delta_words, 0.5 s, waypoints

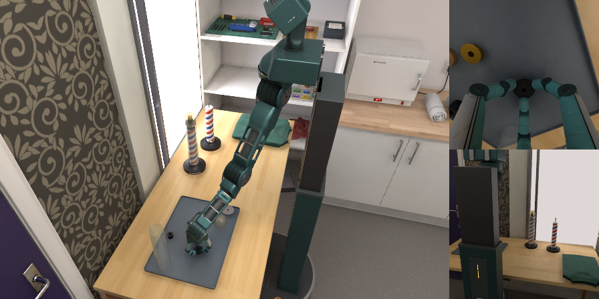R -129 1244 813, 0 100 0, 20 0 -98, 33, tips 0 -25 152, 21 12 151, -21 12 152. Base. Camera 1271, -1 64 77, 100 1 0

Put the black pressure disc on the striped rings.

R left 105 up 86 away 152 tipaway 1 cw 3 tipright 1 close 15t500507498i491494496m510494496 B500500500
